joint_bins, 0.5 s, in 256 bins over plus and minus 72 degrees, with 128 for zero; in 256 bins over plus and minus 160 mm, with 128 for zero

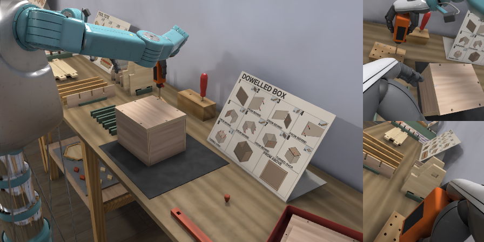R joints 68 35 -64 49 101 -59 -43, 606 -261 184, -6 14 -99, 71 71 6, 34, tips 1 22 122, 21 68 124, 6 73 127. L joints 70 9 -75 90 81 -59 79, 371 -163 287, -62 -58 -52, -78 37 51, 96, tips 16 13 123, 21 -104 125, 4 -106 126. Torso joints 459. Base. Camera -672 -934 739, 80 35 -48, 41 -91 1

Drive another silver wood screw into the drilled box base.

128 128 128 128 128 128 128 50 128 128 128 128 128 128 128 128 128 128 128 128 128 128 128 128 255 128 128 128 128 128 128 128 128 128 128 128 128 128
